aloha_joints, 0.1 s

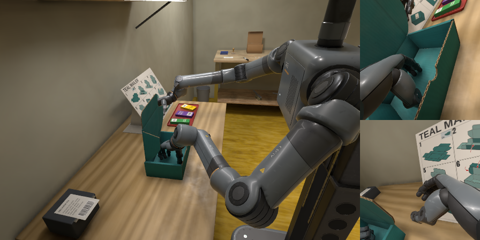R joints 36 52 -34 71 119 -40 3, 681 -225 997, -2 85 -53, 100 3 1, 40, tips 17 19 124, 26 75 125, 6 75 125, -15 76 121. L joints 34 35 -62 102 24 -54 36, 536 -4 898, 1 0 -100, -80 60 -1, 73, tips 16 -2 123, 28 -91 124, 6 -91 124, -17 -92 121. Torso joints 766. Base. Camera 317 685 1506, 22 -85 -49, -97 -22 -4
[0.590, 0.609, -1.090, 1.782, 0.421, -0.945, 0.631, 0.76, 0.016, -0.002, 0.123, 0.028, -0.091, 0.124, 0.006, -0.091, 0.124, -0.017, -0.092, 0.121, 0.621, 0.906, -0.601, 1.233, 2.078, -0.702, 0.044, 0.41, 0.017, 0.019, 0.124, 0.026, 0.075, 0.125, 0.006, 0.075, 0.125, -0.015, 0.076, 0.121, 0.766, 0.000, 0.000, 0.000]

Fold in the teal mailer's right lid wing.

[0.581, 0.602, -1.098, 1.755, 0.417, -0.927, 0.632, 0.78, 0.019, -0.002, 0.124, 0.027, -0.091, 0.124, 0.006, -0.096, 0.125, -0.016, -0.092, 0.121, 0.632, 0.894, -0.601, 1.210, 2.077, -0.712, 0.039, 0.42, 0.017, 0.018, 0.124, 0.026, 0.075, 0.125, 0.006, 0.075, 0.125, -0.016, 0.076, 0.121, 0.765, 0.000, 0.000, 0.000]
